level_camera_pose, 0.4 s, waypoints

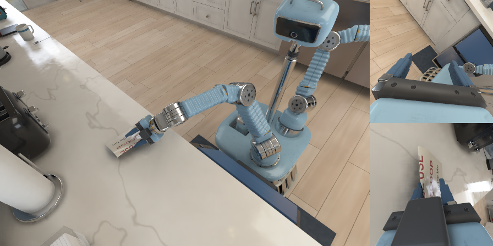R -253 643 468, -82 58 -1, -51 -71 49, 40. L 910 627 690, -27 59 -76, -95 -30 10, 94. Camera 1591, -6 76 64, 100 8 0
R437661367418558499449429549040 L728657423473559424405470510094

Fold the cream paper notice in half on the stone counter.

R445658359419559499448430549040 L728657422473559424405470510094
